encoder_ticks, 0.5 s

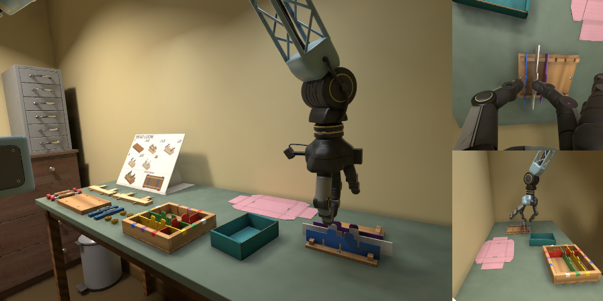R joints 40 47 2 99 4 30 -38, 624 -431 897, 9 0 -100, 99 -8 9, 16, tips 0 -20 176, 30 124 157, 0 19 178, -30 125 157. Torso joints 580. Base. Camera 47 -538 1122, 82 56 -13, 55 -83 -5
2501,2581,2067,3174,2093,2390,1619,16,0,-20,176,30,124,157,0,19,178,-30,125,157,580,0,0,2048

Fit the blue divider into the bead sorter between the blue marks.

2501,2586,2066,3173,2093,2380,1619,16,0,-21,175,30,124,158,0,19,178,-30,124,157,580,0,0,2048
